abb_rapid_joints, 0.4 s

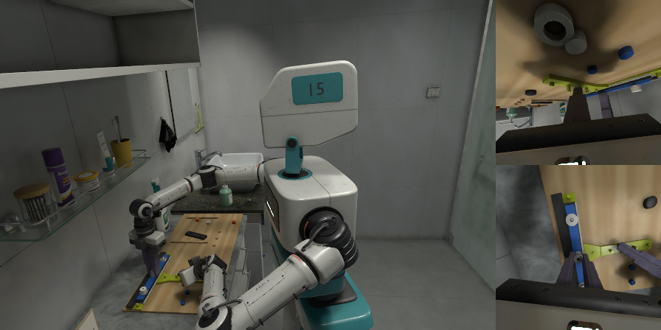R joints 84 26 -88 69 -95 87 165, 567 -171 47, 0 0 -100, -85 53 0, 20. L joints 68 19 -100 106 14 -41 64, 458 -149 35, 48 -69 -55, 82 57 0, 0. Torso joints 381. Base. Camera 296 804 765, -11 -94 -33, -99 13 -7
T_ROB_R: MoveAbsJ [83.6,26.4,-88.4,69.2,-94.9,86.8,165.0], vmax, fine, tool0;
T_ROB_R: g_MoveTo 20.4;
T_ROB_L: MoveAbsJ [67.6,18.8,-100.5,106.4,14.2,-41.0,64.2], vmax, fine, tool0;
T_ROB_L: g_MoveTo 0.0;
Set_torso [380.8];
Set_base [0.0,0.0,0.0];

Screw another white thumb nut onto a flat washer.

T_ROB_R: MoveAbsJ [83.5,26.2,-88.4,68.8,-94.9,86.8,162.1], vmax, fine, tool0;
T_ROB_R: g_MoveTo 35.4;
T_ROB_L: MoveAbsJ [67.6,18.6,-100.9,105.7,14.9,-40.9,64.0], vmax, fine, tool0;
Set_base [0.0,-0.1,0.0];
